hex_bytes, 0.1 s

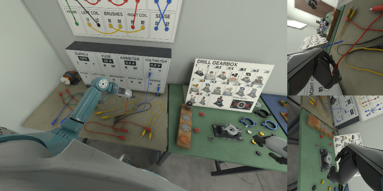R 468 455 104, 35 92 19, -47 0 88, 11, tips 18 28 106, 17 66 108, 6 43 74. L -98 549 445, 8 87 49, -99 0 16, 2, tips 18 -34 106, 19 -57 108, 7 -45 62. Base. Head 21 51. Camera 618, 0 77 64, 100 0 0

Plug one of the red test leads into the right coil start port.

800800800800800800E1C8008008008008008008008008008077FF7F8800800800FE7800800800800800800800800800800800800800800
